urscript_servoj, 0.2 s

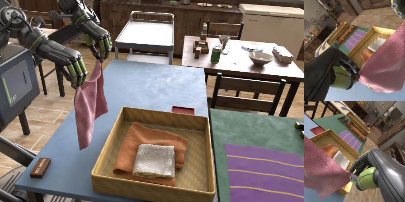R joints 131 52 -83 110 89 -90 54, 441 -197 325, 18 2 -98, 98 10 18, 0, tips 15 44 121, 21 59 125, 4 55 123, -12 54 122, -28 56 109. L joints 120 27 -72 101 83 -90 57, 448 15 321, 16 -5 -99, -93 33 -16, 0, tips 15 -42 123, 21 -57 126, 4 -54 124, -12 -50 122, -28 -53 109. Torso joints 242. Base. Camera 738 -816 667, -9 85 -52, 99 13 5
servoj([2.2904, 0.9016, -1.4507, 1.9169, 1.5596, -1.5631, 0.9378]) # right
rq_move(255) # right
set_thumb([0.015, 0.044, 0.121]) # right
set_index([0.021, 0.059, 0.125]) # right
set_middle([0.004, 0.055, 0.123]) # right
set_ring([-0.012, 0.054, 0.122]) # right
set_little([-0.028, 0.056, 0.109]) # right
servoj([2.0934, 0.4652, -1.2510, 1.7615, 1.4539, -1.5755, 1.0015]) # left
rq_move(255) # left
set_thumb([0.015, -0.042, 0.123]) # left
set_index([0.021, -0.057, 0.126]) # left
set_middle([0.004, -0.054, 0.124]) # left
set_ring([-0.012, -0.050, 0.122]) # left
set_little([-0.028, -0.053, 0.109]) # left
set_torso([0.242])
set_base([0.000, 0.000, 0.0000])

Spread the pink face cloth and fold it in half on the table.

servoj([2.2897, 0.9087, -1.4508, 1.9179, 1.5597, -1.5621, 0.9327]) # right
set_thumb([0.017, 0.052, 0.119]) # right
set_index([0.021, 0.051, 0.122]) # right
servoj([2.0942, 0.4581, -1.2520, 1.7572, 1.4528, -1.5754, 1.0036]) # left
set_thumb([0.017, -0.054, 0.118]) # left
set_index([0.020, -0.047, 0.123]) # left
set_middle([0.004, -0.052, 0.123]) # left
set_base([0.000, 0.051, -0.0016])
